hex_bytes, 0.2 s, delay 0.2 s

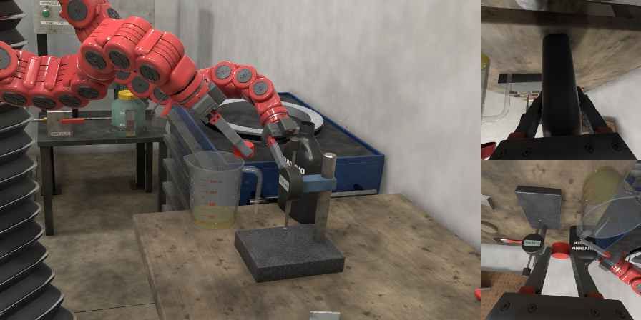R 28 358 998, 67 72 19, -28 1 96, 38. L 171 474 1152, 38 59 -72, 88 0 47, 55. Camera 573, 3 36 93, 100 -7 0

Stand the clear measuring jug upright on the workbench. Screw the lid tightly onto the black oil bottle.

6028F4917743803733A418028038008018008016E6
